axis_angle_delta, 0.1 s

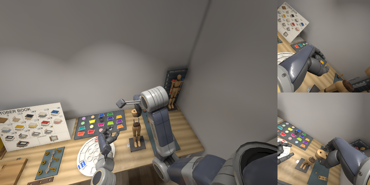R 442 -81 1186, 0 9 -100, 100 0 0, 15, tips 15 25 124, 15 66 125, 6 45 63, -10 42 56, -22 42 51. L 428 50 1078, 72 -61 -34, -65 -76 0, 17, tips 15 -24 124, 15 -69 126, 6 -43 75, -10 -40 66, -22 -39 60. Base. Camera 113 -17 1634, 71 -16 -69, -21 -98 0

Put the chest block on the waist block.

right position: -0.3 0.4 -0.2; rotation: 0.18 0.62 0.77 0.3; gripper: 0.0; thumb: 0.1 1.9 -0.5; index: 0.3 -1.8 -0.6; middle: 0.0 0.0 0.0; ring: -0.1 -0.1 0.1; little: 0.0 0.0 0.0
left position: 0.0 0.0 0.0; rotation: 0.87 0.49 -0.04 0.1; gripper: 1.7; thumb: 0.0 0.0 0.0; index: 0.0 0.0 0.0; middle: 0.0 0.0 0.0; ring: 0.0 0.0 0.0; little: 0.0 0.0 0.0
base: 0.0 0.0 0.0
